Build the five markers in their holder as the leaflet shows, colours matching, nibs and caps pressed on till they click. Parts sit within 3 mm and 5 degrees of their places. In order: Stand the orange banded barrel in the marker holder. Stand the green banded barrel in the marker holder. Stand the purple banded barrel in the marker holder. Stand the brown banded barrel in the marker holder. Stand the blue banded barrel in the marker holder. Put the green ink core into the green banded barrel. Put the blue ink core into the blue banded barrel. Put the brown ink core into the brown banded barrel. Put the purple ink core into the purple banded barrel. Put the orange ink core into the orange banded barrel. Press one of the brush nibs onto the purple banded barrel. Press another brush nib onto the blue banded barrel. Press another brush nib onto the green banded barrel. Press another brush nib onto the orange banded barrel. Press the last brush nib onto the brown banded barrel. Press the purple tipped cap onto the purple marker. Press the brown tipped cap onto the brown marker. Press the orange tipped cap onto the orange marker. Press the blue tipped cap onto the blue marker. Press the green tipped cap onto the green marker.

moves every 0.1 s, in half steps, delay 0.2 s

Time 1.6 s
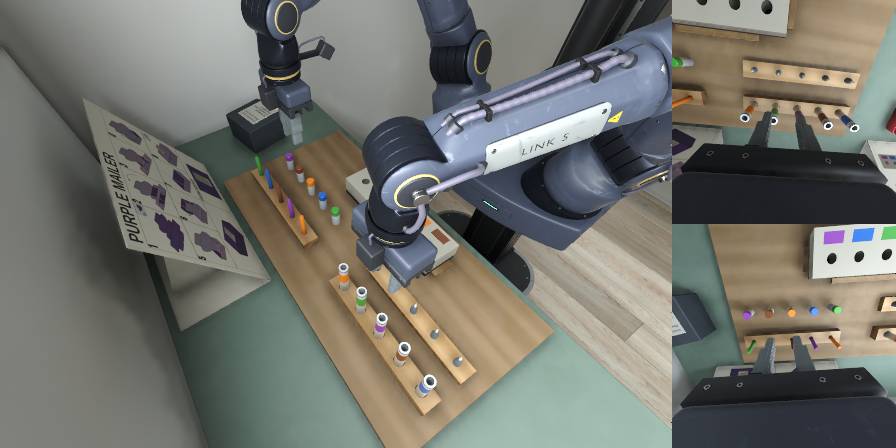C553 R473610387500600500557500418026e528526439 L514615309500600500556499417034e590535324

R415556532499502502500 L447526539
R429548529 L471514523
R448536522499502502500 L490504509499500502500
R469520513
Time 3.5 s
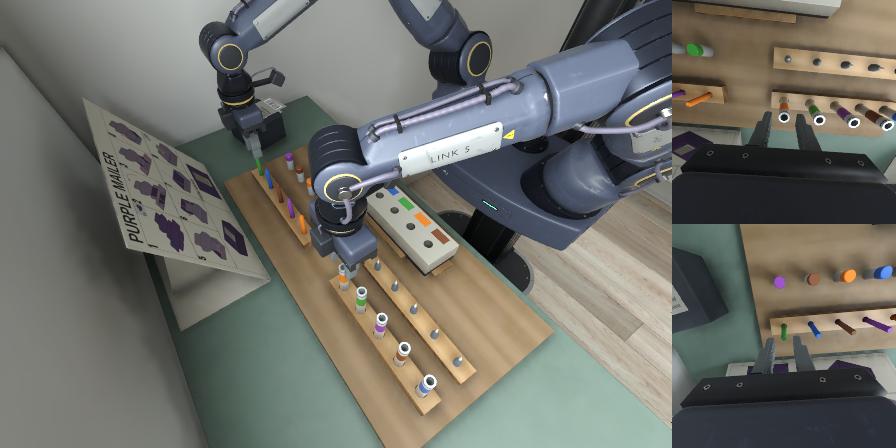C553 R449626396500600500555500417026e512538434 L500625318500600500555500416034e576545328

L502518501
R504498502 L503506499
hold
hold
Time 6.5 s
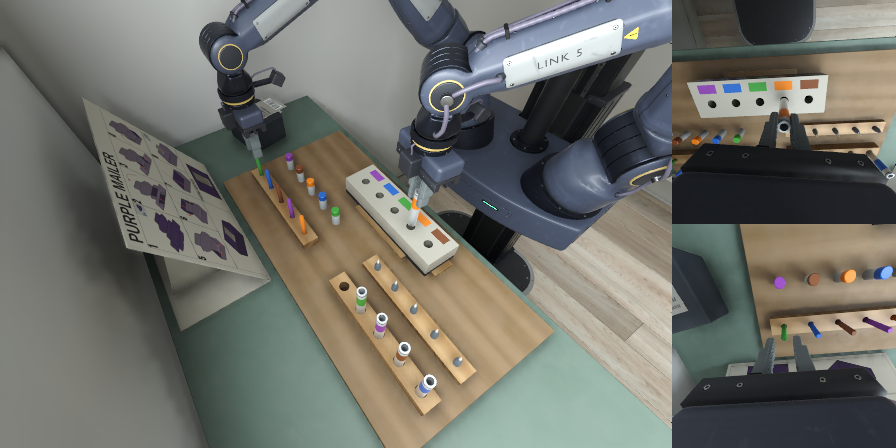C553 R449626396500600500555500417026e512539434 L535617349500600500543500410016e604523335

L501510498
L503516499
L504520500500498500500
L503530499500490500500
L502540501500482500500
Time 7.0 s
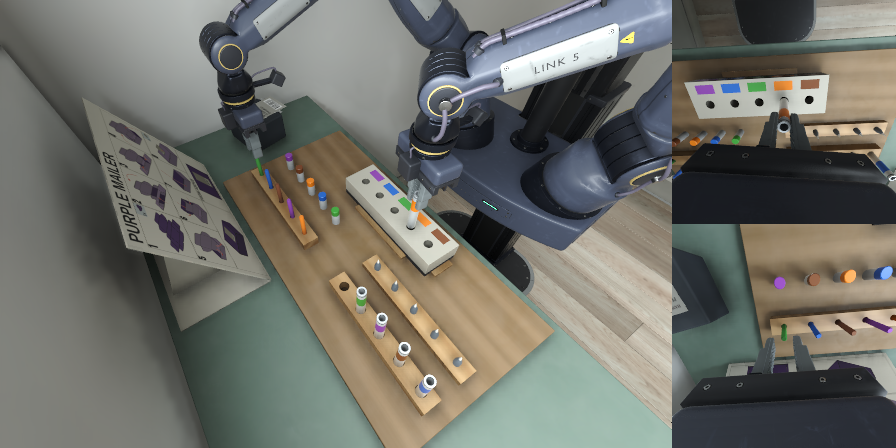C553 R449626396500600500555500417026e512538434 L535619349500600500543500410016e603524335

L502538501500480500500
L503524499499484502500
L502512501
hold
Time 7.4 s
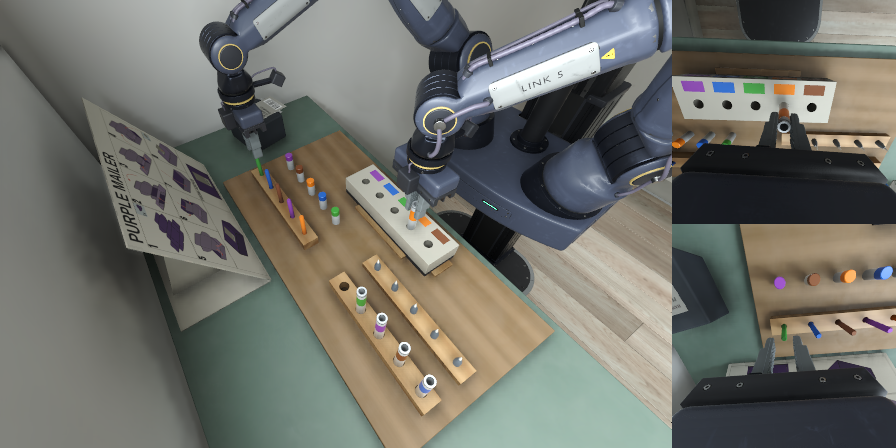C553 R449626396500600500555500417026e512538434 L535626348500600500552500414016e600525336

hold
L503500499500500500500
L503500499500500500518
hold
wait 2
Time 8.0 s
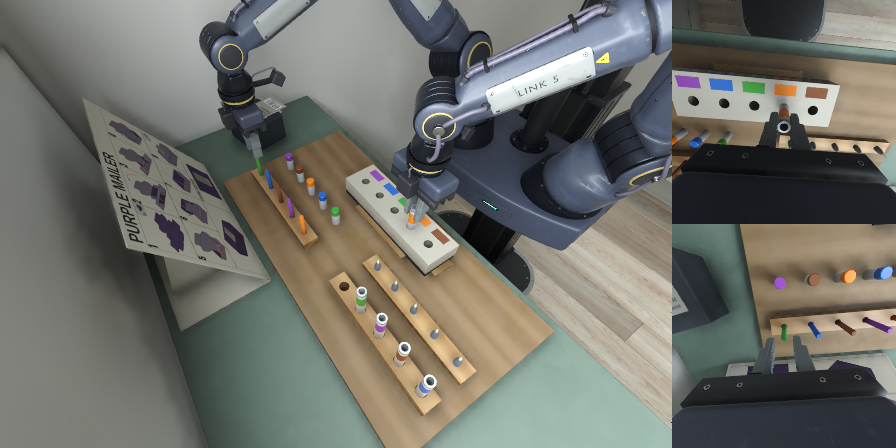C553 R449626396500600500555500417026e512538434 L535628348500600500555500416016e599525336

hold
hold
hold
hold
L502494501
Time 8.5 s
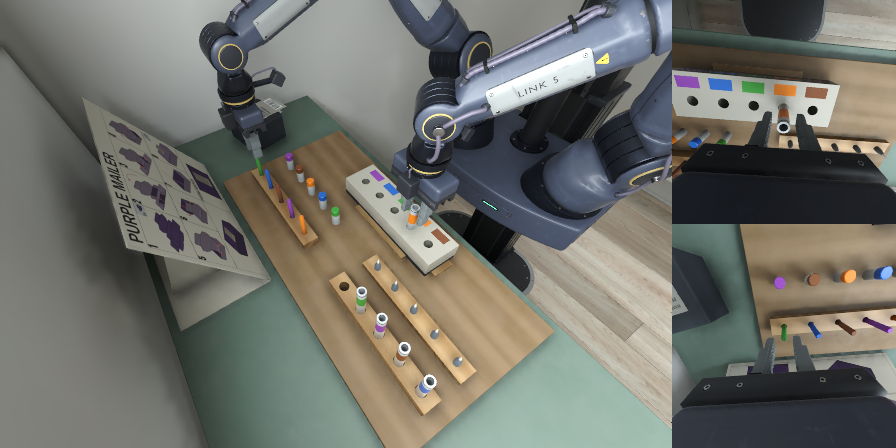C553 R449626396500600500555500417026e512538434 L535628348500600500555500416034e599525336

L502478501
L499458497
L492440484
L483434469
L470448451
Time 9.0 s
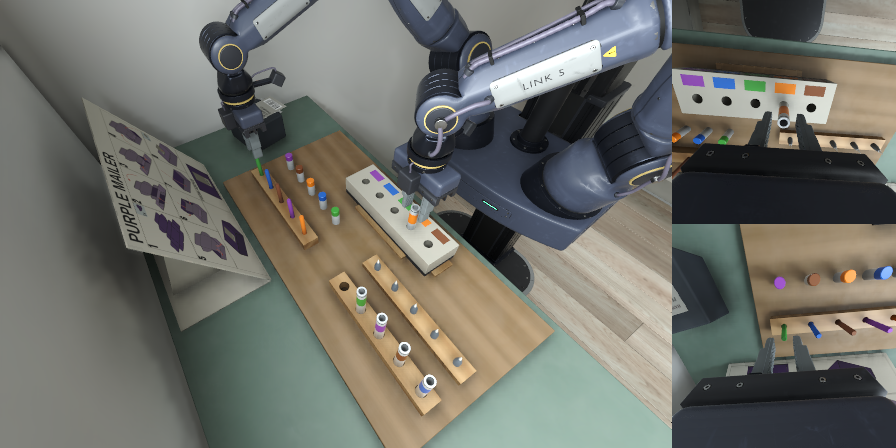C553 R449626396500600500555500417026e512538434 L535624348500600500555500416034e601524336

L459468438
L453494426
L451512419
L450522417
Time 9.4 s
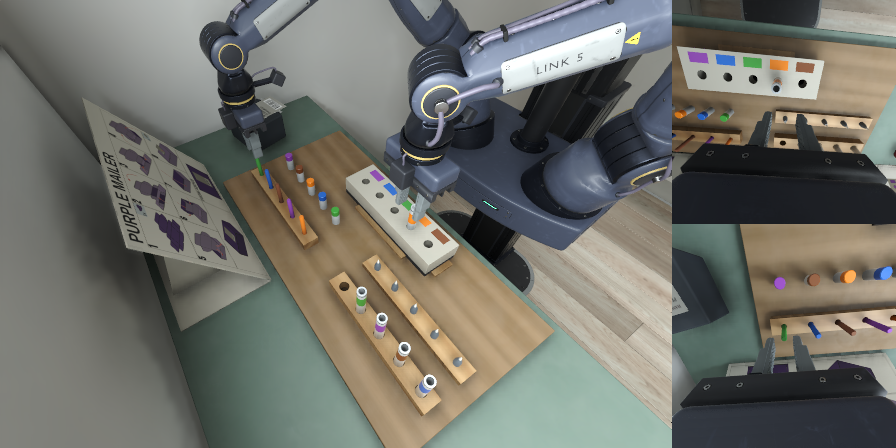C553 R449626396500600500555500417026e512538434 L528613339500600500555500416034e601525334

L449526418
L448526420
L451526424
L461520436
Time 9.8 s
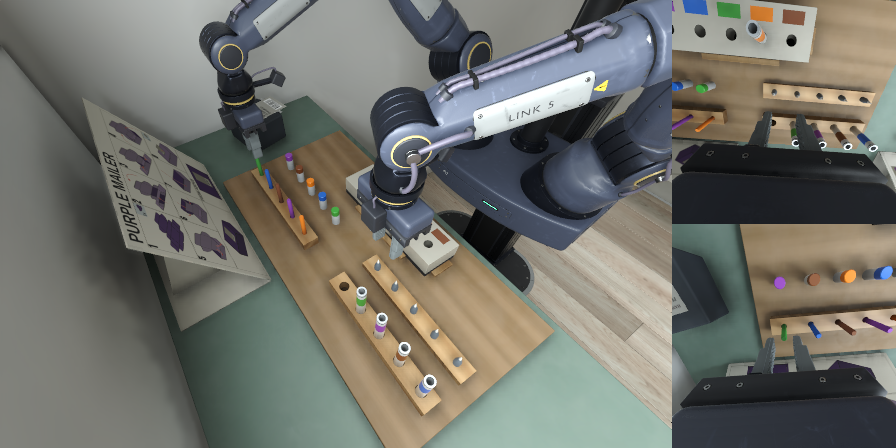C553 R449626396500600500555500417026e512538434 L517617321500600500555500416034e591533328

L473514454
L486506477
hold
hold
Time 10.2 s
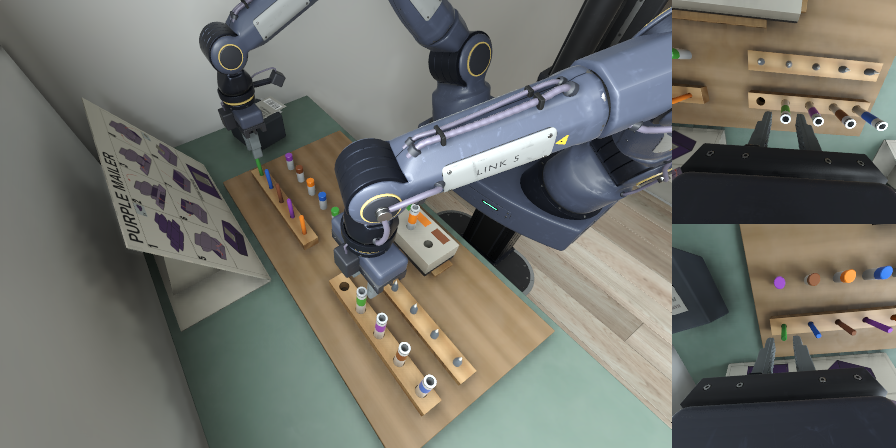C553 R449626396500600500555500417026e512538434 L508621308500600500555500416034e582541324

hold
hold
L503510499
L503520499
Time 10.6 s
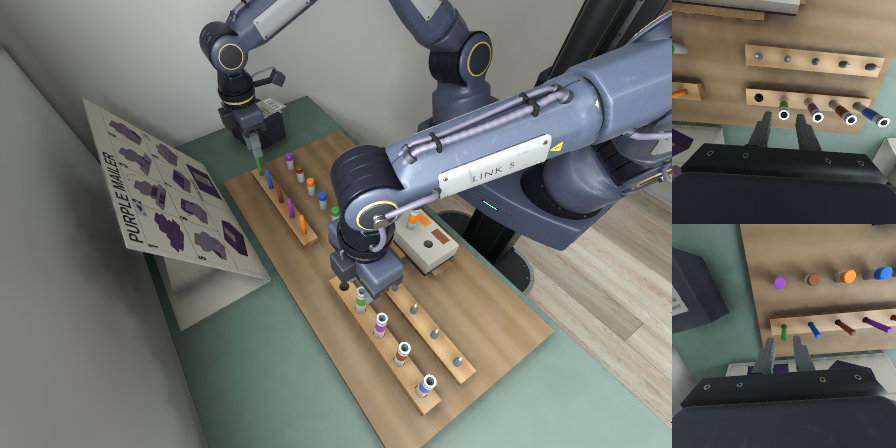C553 R449626396500600500555500417026e512538434 L508622307500600500555500416034e582542324

L503532499
L502538501
L504532502
L504518502
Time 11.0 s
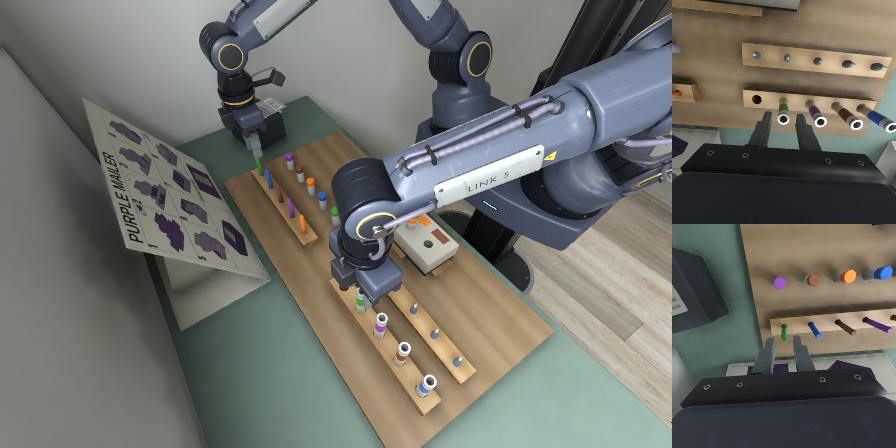C553 R449626396500600500555500417026e512538434 L507627307500600500555500416034e581543323

L502506501
hold
hold
L502498501500500500475
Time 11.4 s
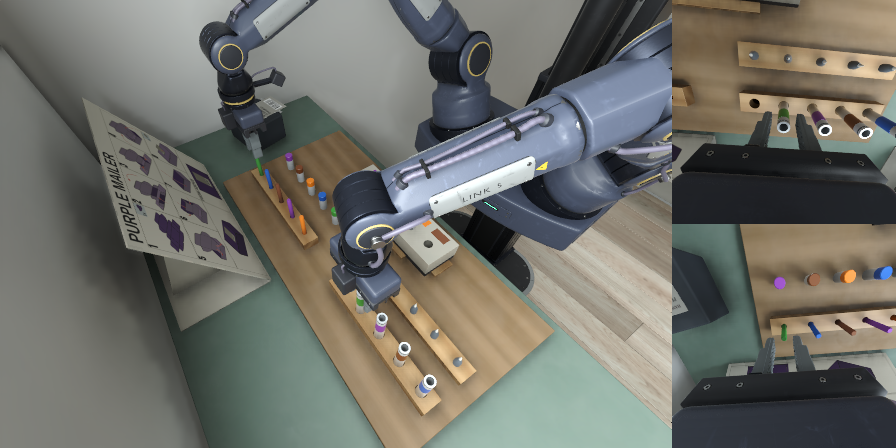C553 R449626396500600500555500417026e512538434 L508631307500600500555500416034e580544323

hold
hold
hold
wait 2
L503494499
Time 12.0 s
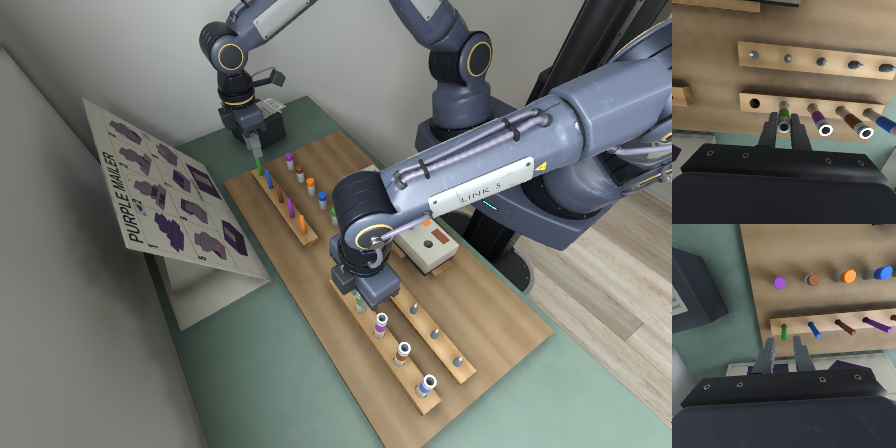C553 R449626396500600500555500417026e512538434 L507631307500600500555500416017e580545323

L503472499500502500500
L504446502500504500500
L503428508500506500504
L509428519500506500500
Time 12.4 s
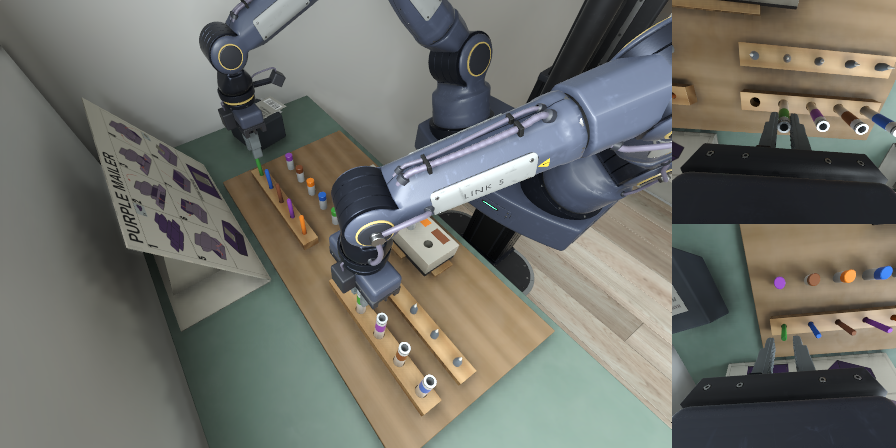C553 R449626396500600500555500417026e512538434 L508627307500600500554500416016e580544323

L521444548500504500500
L534470581500504500500
L542486604500506500500
L544496609500506500500
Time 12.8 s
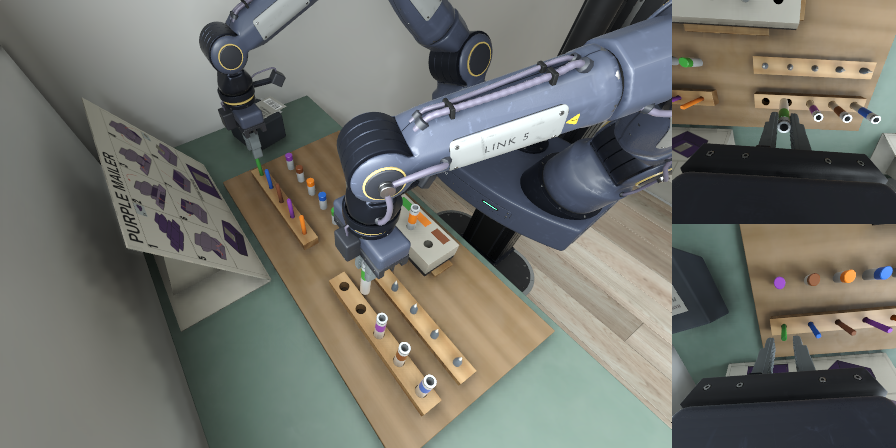C553 R449626396500600500555500417026e512538434 L510615314500600500551500414016e585538326

L545500612500506500500
L544500609500506500500
L544502609503506499500e521480524
L543506606503506499500
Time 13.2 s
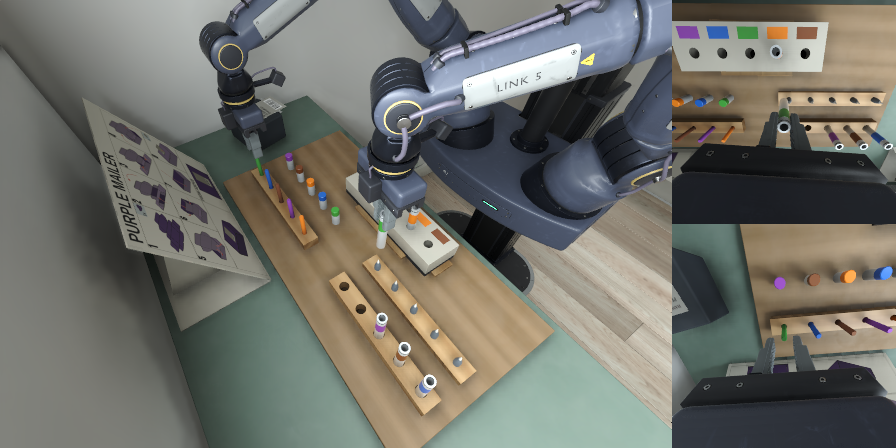C553 R449626396500600500555500417026e512538434 L519614337500600499547499412016e592529333

L538512587
L527514561500504500500
L514510534
L506502511
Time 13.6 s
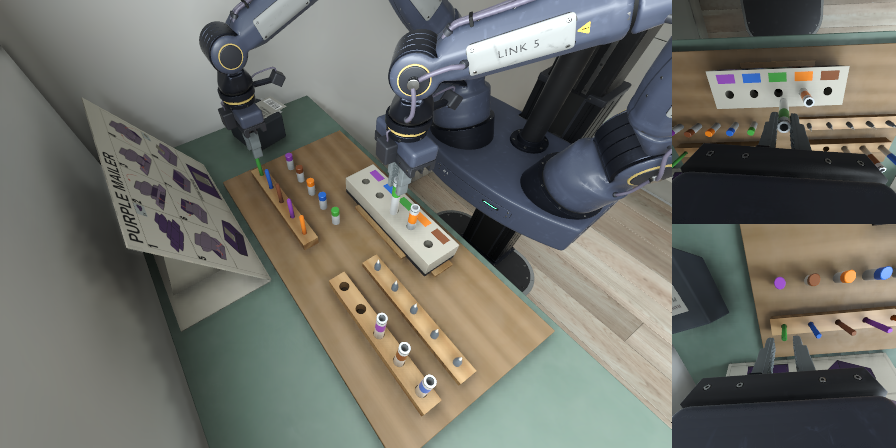C553 R449626396500600500555500417026e512538434 L527616357500600500544500410016e596525339

R503498499
hold
L503500499
L503504499
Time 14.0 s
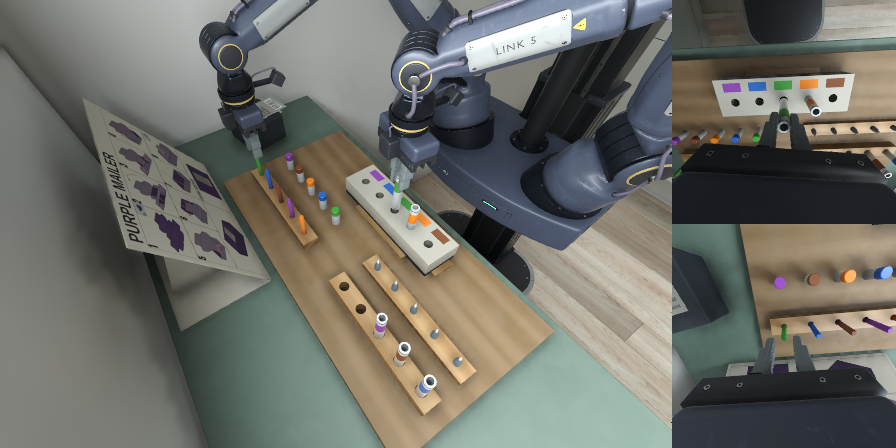C553 R449626396500600500555500417026e512538434 L528617359500600500543500410016e596525340

L503510499
L502516501
L502520501
L503532499500490500500
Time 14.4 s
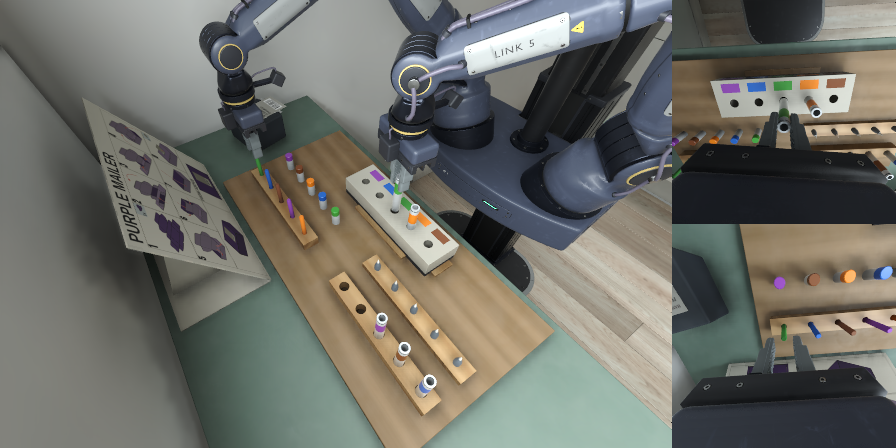C553 R449626396500600500555500417026e512538434 L528618359500600500543500410016e596525340

L503540499500482500500
L502536501500480500500
L503524499499486502500
L503510499499492502500
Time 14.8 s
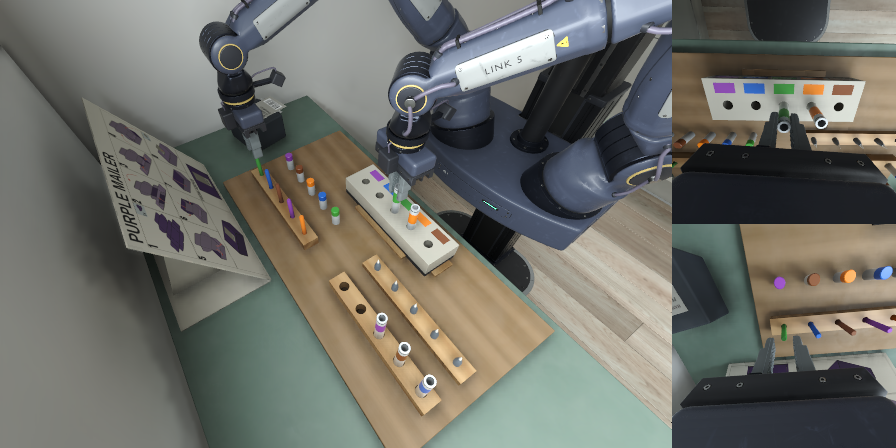C553 R449626396500600500555500417026e512538434 L528626359501600500550500414016e593527341

L502502501
hold
hold
L503500499502500501518
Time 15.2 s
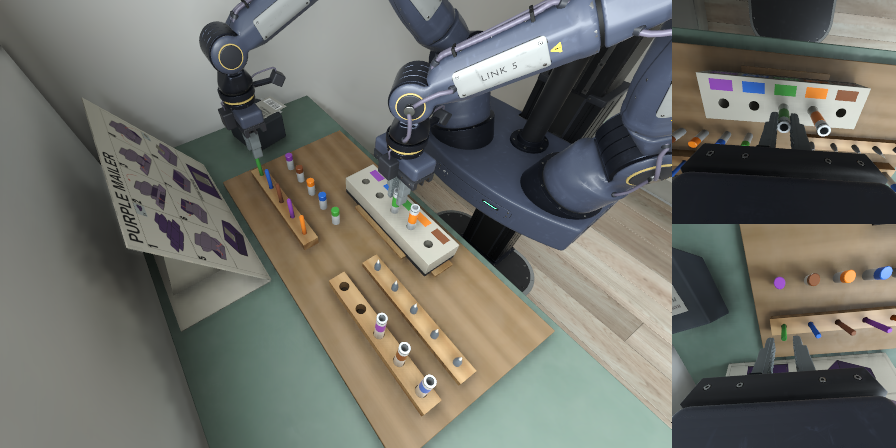C553 R449626396500600500555500417026e512538434 L528628359500600499555499417016e592527342

hold
hold
hold
hold
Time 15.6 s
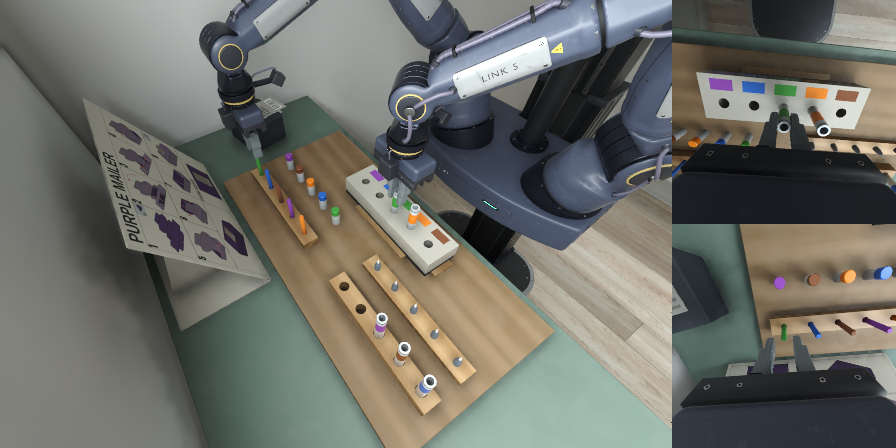C553 R449626396500600500555500417026e512538434 L528628359500600500555500417023e592527341

hold
L502494501
L502474501
L502452501
L502440494
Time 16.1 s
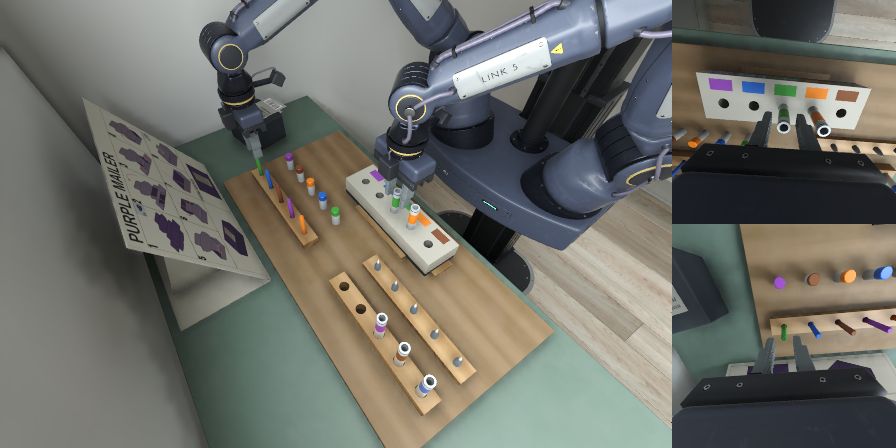C553 R449626396500600500555500417026e512538434 L528628359500600500555500417034e592527341

L499442482
L493460449
L484484418
L482502397
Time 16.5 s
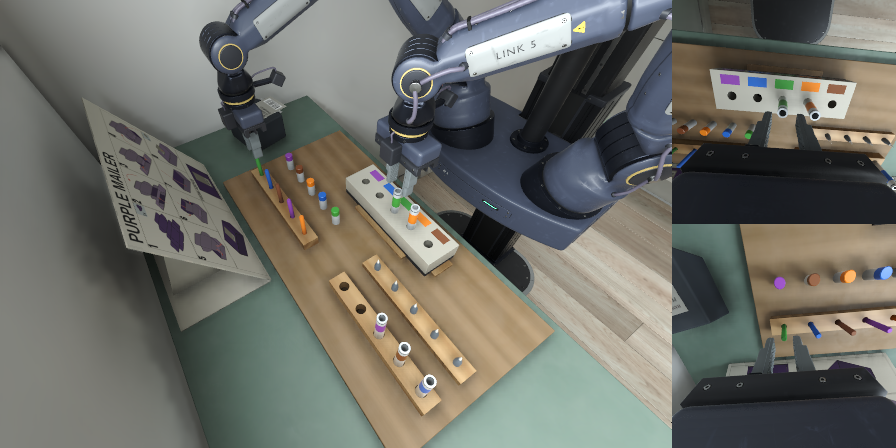C553 R449626396500600499555500417026e512538434 L527617358500600500555500416034e597525341

L482510391
L480514390
L480514390
L481514393
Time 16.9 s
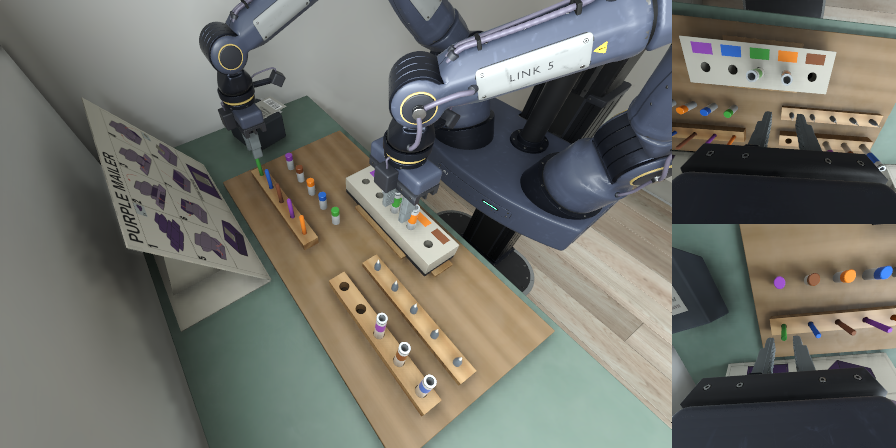C553 R449626396500600499555500417026e512538434 L523616338500600500555500416034e596527334

L482514391
L480514392
L481514395
L485512416
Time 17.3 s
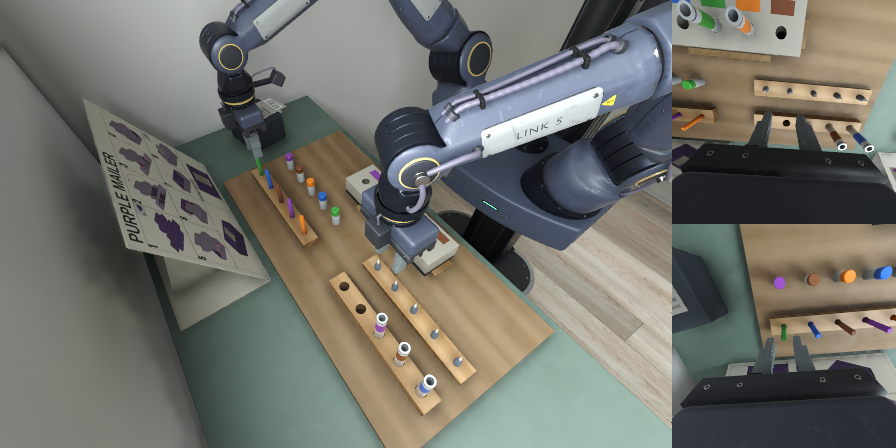C553 R449626396500600499555500417026e512538434 L519619316500600500555500416034e592533326

L489508437
L496502468
hold
hold
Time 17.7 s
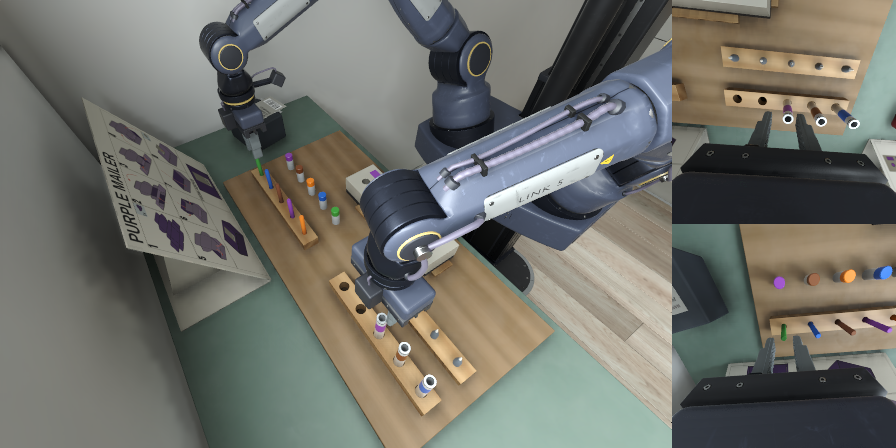C553 R449626396500600500555500417026e512538434 L515622297500600500555500417034e587540320

hold
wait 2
L501498503
hold
hold
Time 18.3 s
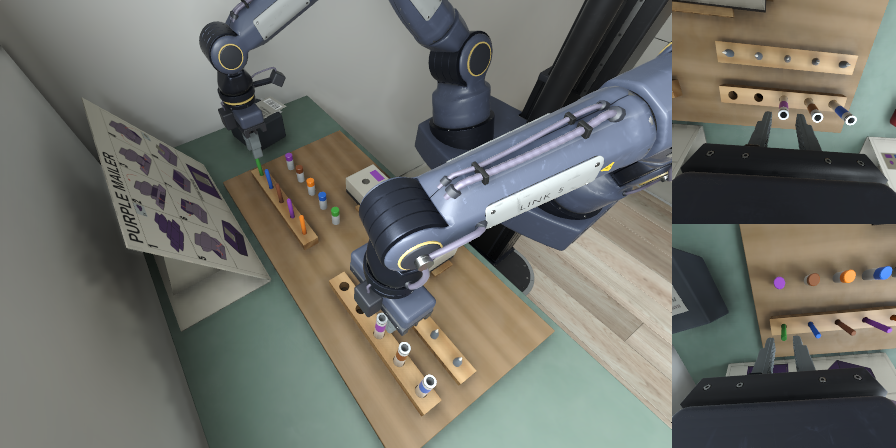C553 R449626396500600500555500417026e512538434 L515622296500600500555500417034e587541319

hold
L502510501
L502520501
L503534499
L503538499
